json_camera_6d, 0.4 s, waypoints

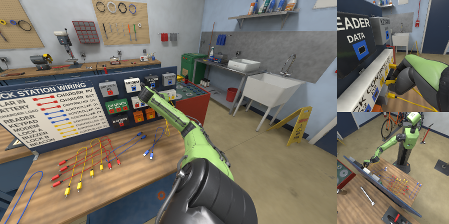R -55 -68 765, -20 30 93, 91 -29 29, 1, tips 14 35 124, 16 58 125, 7 46 62, -10 43 56. Base. Head -60 36. Camera 607, 0 -81 -58
{"arm": {"position": [-0.055, -0.068, 0.765], "rotation": [-0.359, -0.907, 0.219, 0.912, -0.290, 0.290], "gripper": 0.001, "thumb": [0.014, 0.035, 0.124], "index": [0.016, 0.058, 0.125], "middle": [0.007, 0.046, 0.062], "ring": [-0.010, 0.043, 0.056]}, "base": [0.000, 0.000, 0.000], "head": [-1.044, 0.620]}

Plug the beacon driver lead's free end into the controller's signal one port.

{"arm": {"position": [-0.054, -0.066, 0.765], "rotation": [-0.364, -0.907, 0.213, 0.911, -0.299, 0.283], "gripper": 0.000, "thumb": [0.021, 0.069, 0.107], "index": [0.023, 0.025, 0.106], "middle": [0.007, 0.046, 0.062], "ring": [-0.010, 0.043, 0.056]}, "base": [0.000, 0.000, 0.001], "head": [-1.043, 0.620]}
